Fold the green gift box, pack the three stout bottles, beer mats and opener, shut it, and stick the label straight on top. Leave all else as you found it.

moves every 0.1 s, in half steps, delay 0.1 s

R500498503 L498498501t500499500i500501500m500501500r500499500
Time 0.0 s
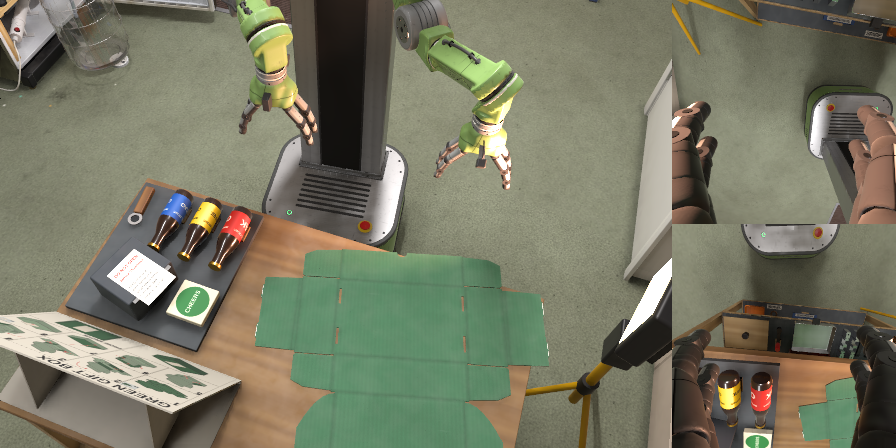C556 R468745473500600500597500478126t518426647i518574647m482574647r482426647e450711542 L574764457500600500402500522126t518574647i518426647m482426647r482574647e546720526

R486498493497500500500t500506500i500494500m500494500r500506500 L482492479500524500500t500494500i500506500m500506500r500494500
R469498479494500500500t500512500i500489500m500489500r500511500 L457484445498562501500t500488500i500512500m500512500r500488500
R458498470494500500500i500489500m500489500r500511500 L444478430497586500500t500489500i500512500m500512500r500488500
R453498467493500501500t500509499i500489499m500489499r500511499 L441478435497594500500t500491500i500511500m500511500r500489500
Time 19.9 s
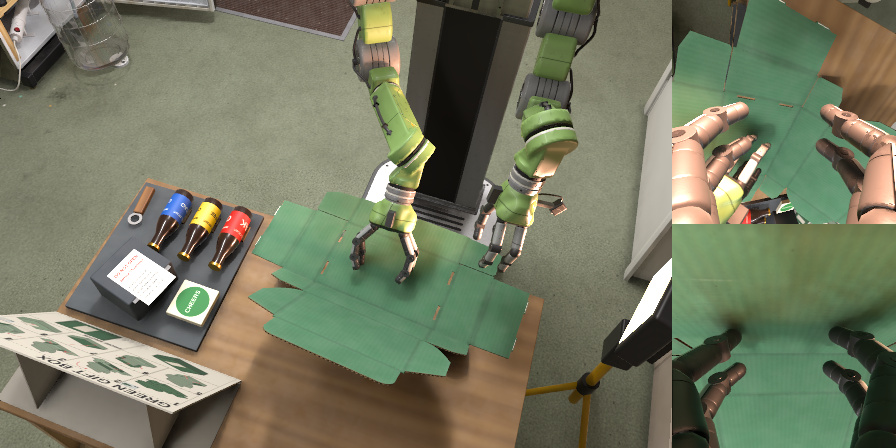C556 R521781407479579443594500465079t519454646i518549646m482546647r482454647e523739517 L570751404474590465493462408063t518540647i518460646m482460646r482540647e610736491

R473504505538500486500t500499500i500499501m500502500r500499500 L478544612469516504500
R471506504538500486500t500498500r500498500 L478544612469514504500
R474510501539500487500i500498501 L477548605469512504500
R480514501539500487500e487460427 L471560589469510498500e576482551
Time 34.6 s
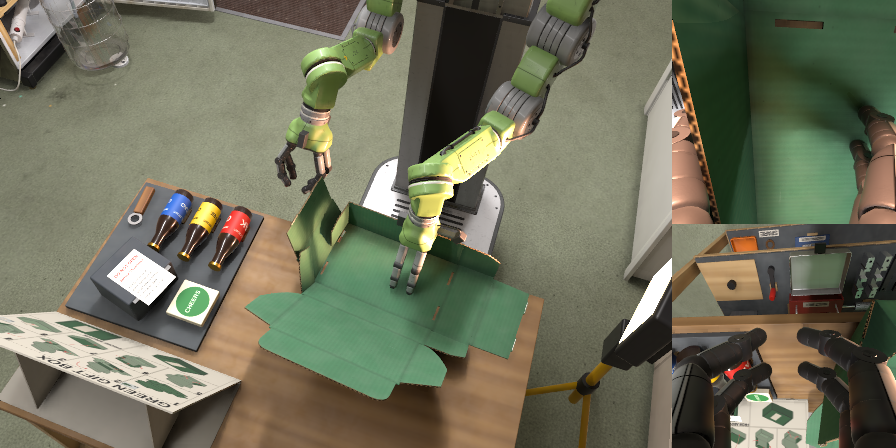C556 R480764451481591462593504464030t519476646i518522646m482524647r482478646e524735539 L541786415497600495459494409126t518574646i518426646m482426647r482574646e592735475

R525482428509476474500i500499500m500502500r500502500e455470415 Le491498489
R526486427510490481500t500502500i500497500m500493499
R532488433511502491500t500504500i500496500m500491499r500504500 Lt499492503
R535490440510510496500i500496500m500492499
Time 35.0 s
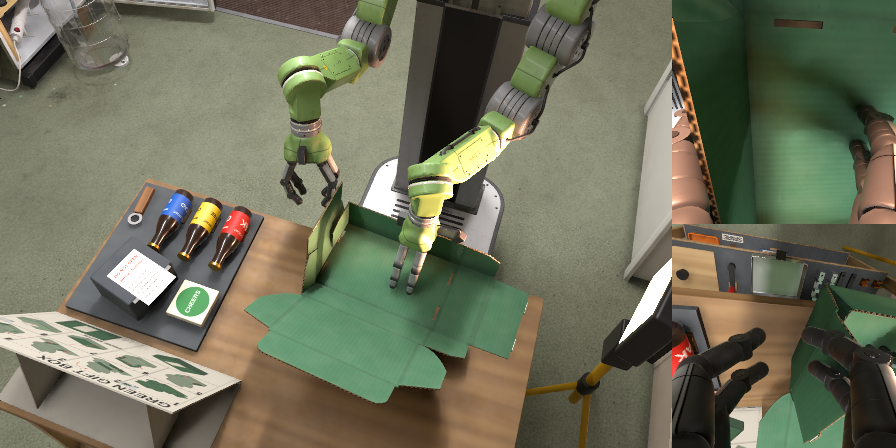C556 R488760436506595468598488483029t519477647i518523647m482528648r482477647e514729518 L541786415497600495459494409126t519574647i518426646m482426647r482574647e593736475

R536490444510516499500t500504500i500496500m500493499r500504500 Lm500500499
R533498450510520496500t500501500i500499500r500502500
R529508454514522488500t500507498i500490497m500491497r500511497
R517520456517520477500t500517493i500477490m500478491r500524490
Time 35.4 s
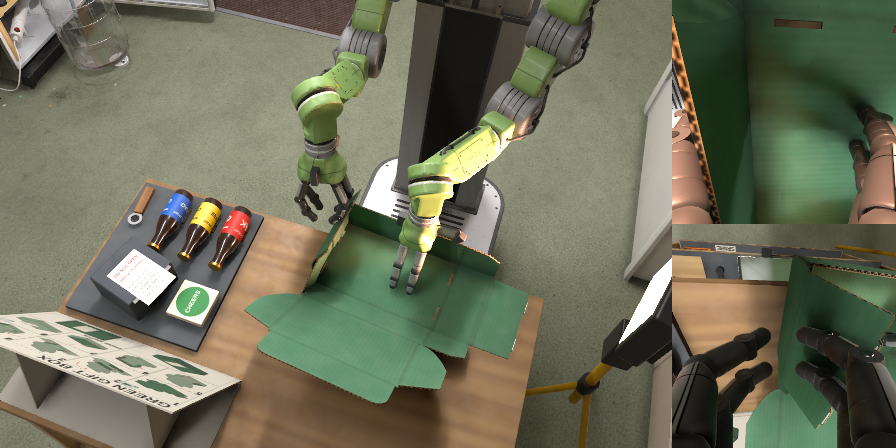C556 R494758426505597475595488472021t519481647i518518647m482518646r482481647e513727510 L541786415497600494459494409126t518574647i518426646m482427647r482574647e592736475

R507526457518516471500t500528486i500465479m500463479r500538478 Lt499493502
R501526470512510477500t500527485i500467478m500464477r500536476 Lr500490503
R499524487t500493504i500514507m500511506r500490505
R500524500t500491504i500519509m500515507r500489505 Lm500500501r500491503
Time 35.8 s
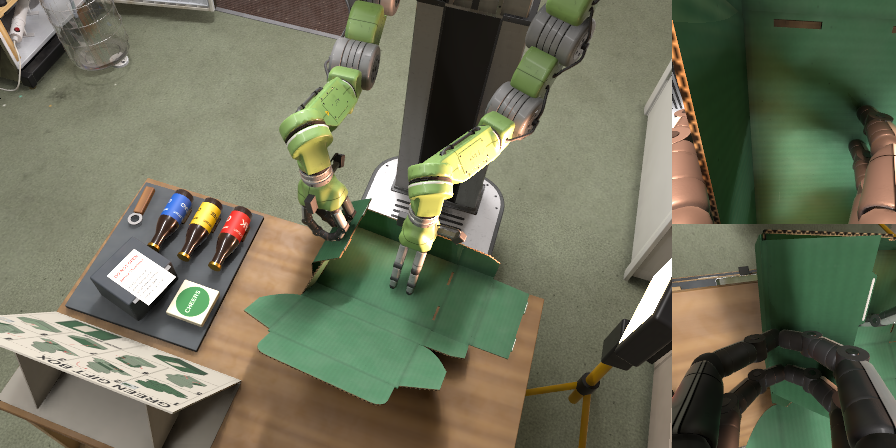C556 R497763418520597485588476459000t519493643i518502640m482505641r482495641e508723497 L541786415497600494459494409126t518573647i518426646m482426646r482573647e593736475

R503524503i500517507m500513505r500489504 Lt499494502
R503522503m500511504r500493502
R501520502t500490504i500514505m500509503
Rt500489504i500513505
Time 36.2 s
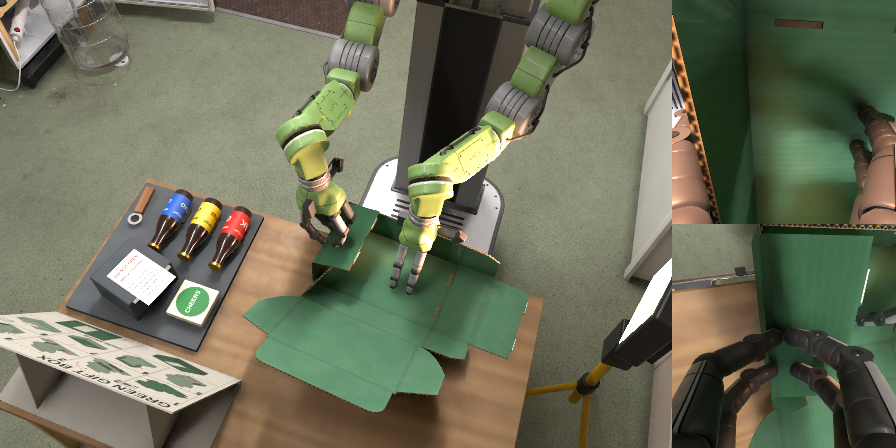C556 R497765418520597485588475459002t518492643i518509644m482514646r482486646e508724497 L541786415497600495459494409126t518574646i518426646m482426647r482574646e592736475

Rt500488505i500512505
Rt500486505m500501501r500498502
Rt500486506m500497500
Rt500485506m500496499
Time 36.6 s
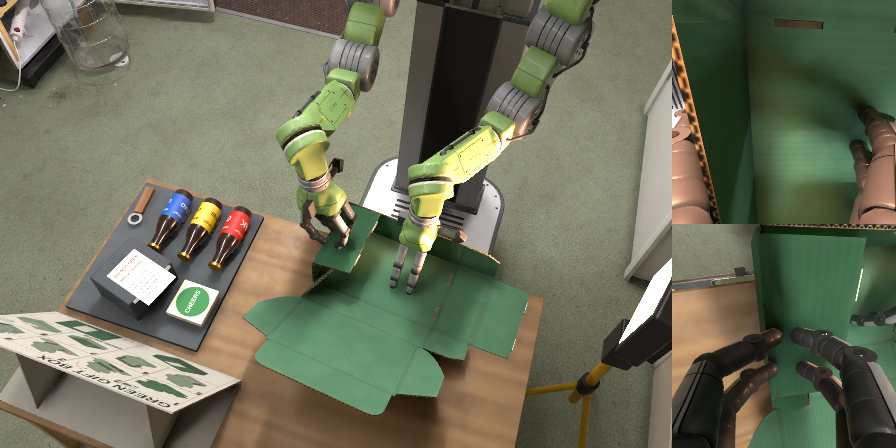C556 R497765417520597485588475459007t518491644i518515646m482519648r482486646e508724497 L541786415497600495459494409126t518574646i518426646m482426647r482574646e592736475

Rt500483506i500509503 L502520506
Rt500482506i500507502 L505498509t500493503
Rt500481506i500506502r500499502 L507468515
Rt500480506 L512430508504496505500
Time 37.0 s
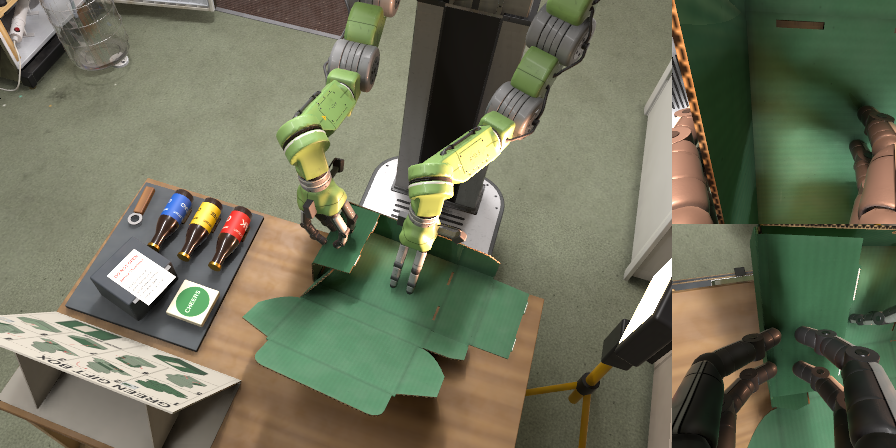C556 R497765417520597485588475459012t519490645i518518648m482516647r482485646e508724497 L541785416498600496459496409126t518572647i518426647m482426647r482573647e592735475

Rt500479506i500503501 L517400496496490517500t500501499i500502500m500502499r500500499
Rt499478506i500502501 L519406467497476527500t500498498i500508500m500507499r500499497
Rt499478505i500501500r500499501 L517428435502462533500t500494498i500512500m500511500r500495497
Rt499478505i500501500 L515442413506452537500t500492499i500511500m500511500r500493498
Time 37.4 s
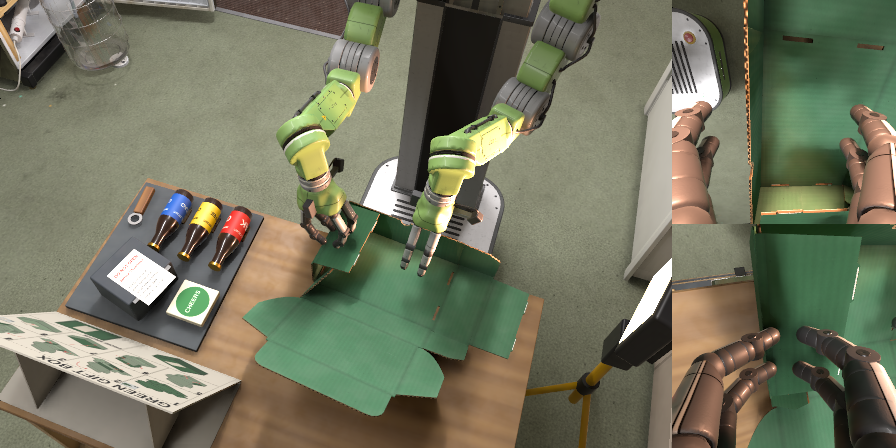C556 R497764417520597484588475459015t519488646i518519648m482516647r482484647e508724497 L544766412484598494471489405120t518567648i518431647m482431647r482565648e596732473

Rt499478505i500499500 L514448406507448536500t500492499i500511500m500512500r500491499
Rt499478505 L512450404507448536500t500494500i500511500m500511500r500489500
Ri500499500r500503500 L511450406506450537500t500494500i500511500m500511500r500496500
L512450407506448540500t500494500i500504500m500505500r500495500
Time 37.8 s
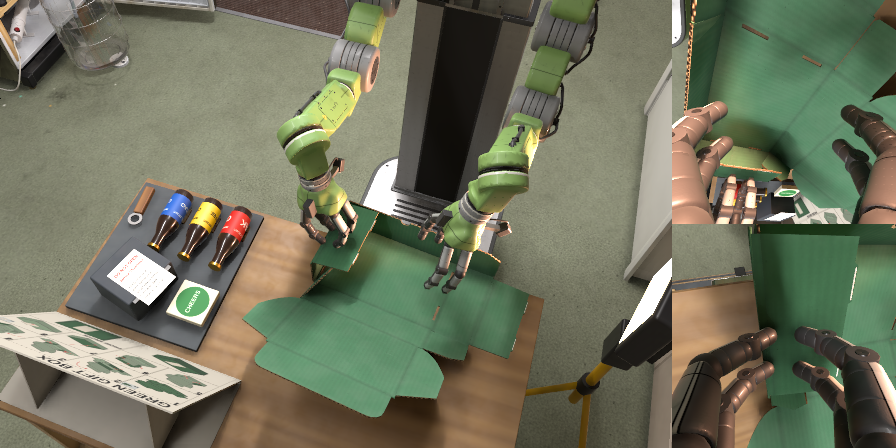C556 R497764417520597485588476458015t519486646i518517648m482516647r482482647e508724497 L547755394463593490507491401099t518558647i518443647m482443647r482555647e598729465

Rt499480505i500499500r500505500 L512454407506448540500t500493500i500504500m500504500r500496500
L508476418513454539500t500502500i500505500m500504500r500495500
Ri500499500r500506500 L505502429521462543500t500491501i500523499m500523499r500478499
R500522506500498500500i500500499r500504499 L503522439527466546500t500500499i500501500m500501500r500499500
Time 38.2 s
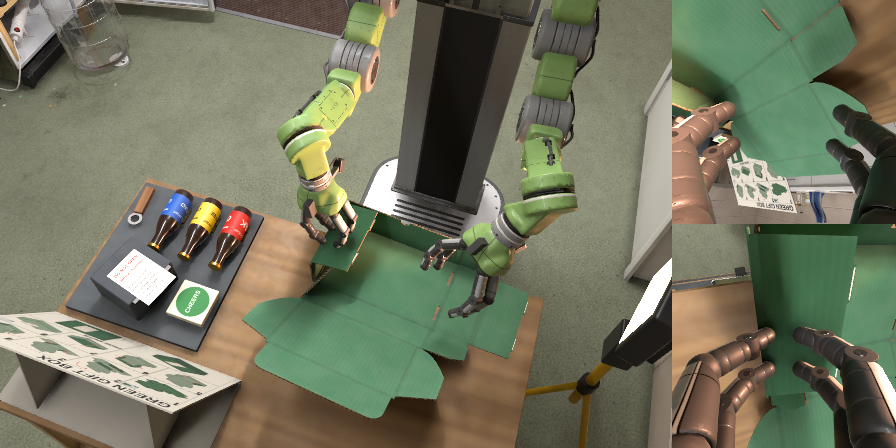C556 R497764417519597485588476458015t519485646i518516647m482516647r482483647e508724497 L549746375444580479543506410086t518552647i518450647m482450647r482550647e602726457

Rt499482505 L500532445531468547500t500494500i500505500m500505500r500495500
Rt499483505r500505499 L499536448531470547500t500501499i500489500m500489500r500510500
L499536448531470547500
Rt499484505r500505499 L499536450531470547500
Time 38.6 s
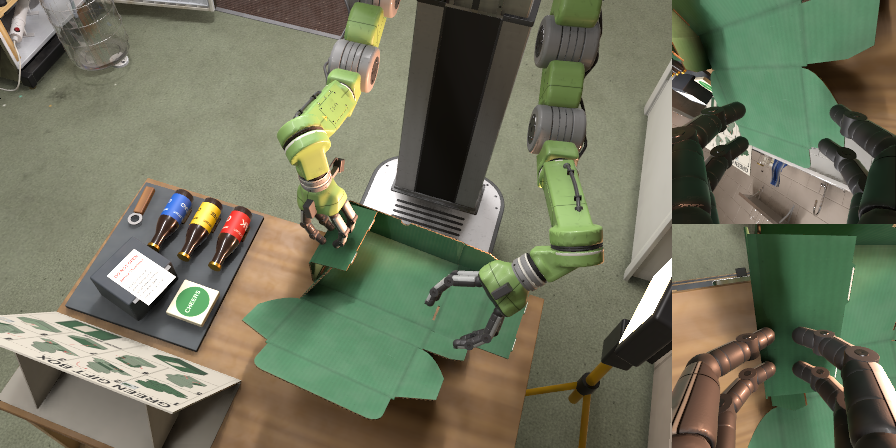C556 R497764417519597485588476458015t519485646i518515646m482516647r482484647e508724497 L549752360422559479554547430077t518548647i518455647m482455647r482545647e607724449

Rr500506498 L498538449532470546500
Rt499484504 L485552449522478534500i500499500
Rt499485505 L467570449510488518500e486462435
Rr500501500 L448562471505494506500
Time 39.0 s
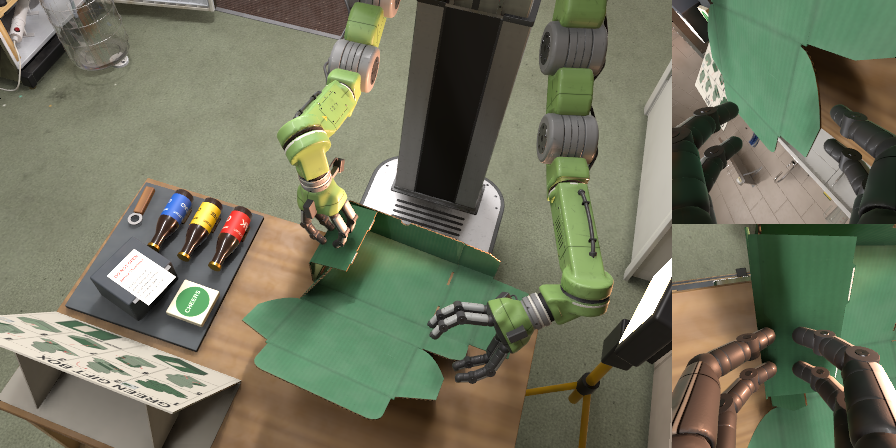C556 R497764417519597486588476458015t518485646i518515646m482516647r482487646e508724497 L548759350412539474547572449082t518549647i518451647m482451647r482548647e609722442

Rr500497501 L436536497
Rt499486505 L434512518
L442496524
R500522506t499487504 L460486519488512492500
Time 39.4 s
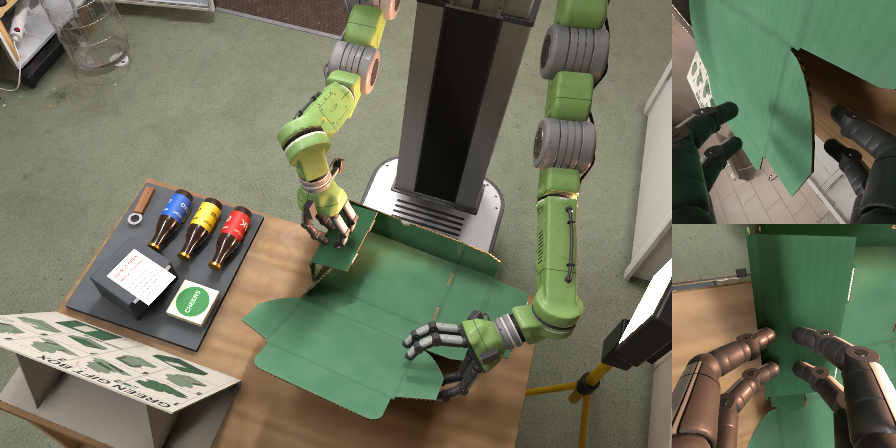C556 R497764417520597486588476459014t519485646i518515646m482516647r482487646e508724496 L537767347411537473546575452082t518549647i518451647m482451647r482548647e603717436

Rr500499500 L481484509474532485500
L498480510466542482500
L508472522463544479500t500501500i500499500m500499500r500501500
L517468535463546479500r500501500
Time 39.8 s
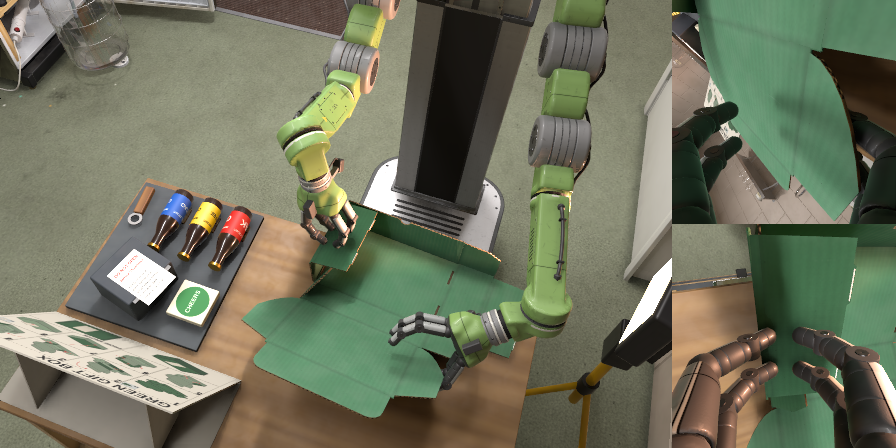C556 R497764417520597486588476459013t518486645i518515646m482516647r482486646e508724496 L532763351411543485540558429082t518549647i518451647m482451647r482549647e601714433

L523466541463546482500
Rr500498501 L527468546464546483500r500501500
L529472552466544485500
L534474560468542488500
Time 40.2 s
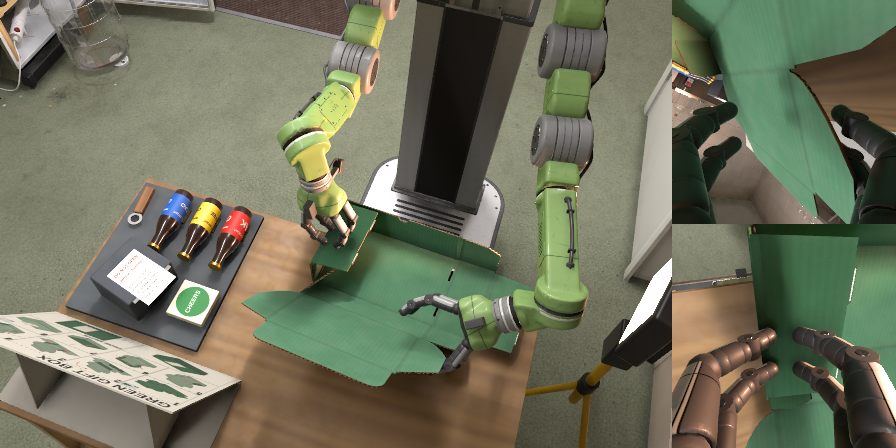C556 R497764417520597486588476459013t518486645i518515646m482516647r482486646e508724496 L537756360415553501519531407084t518550647i518450647m482450647r482551646e603716436

Rt499487506r500498501 L539476569474536491500
L537484563479530494500r500499500
Rr500497501 L529492554486524496500
Rr500499500 L524498548490520498500r500498501
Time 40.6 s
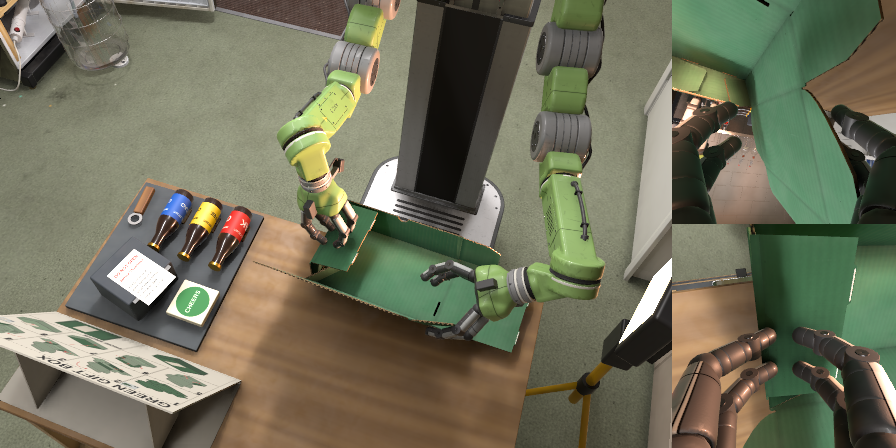C556 R497764417520597486588476459013t518486646i518515646m482516647r482485647e508724496 L546752374420560509497511401084t518550647i518450647m482450647r482552646e606722445

Rt499487504r500500499 L522500547490518498500r500497501
R500516503502500509500 L515502535493514498500
R501508504507500520500
R501500502508500525500t499487504 Lr500496500
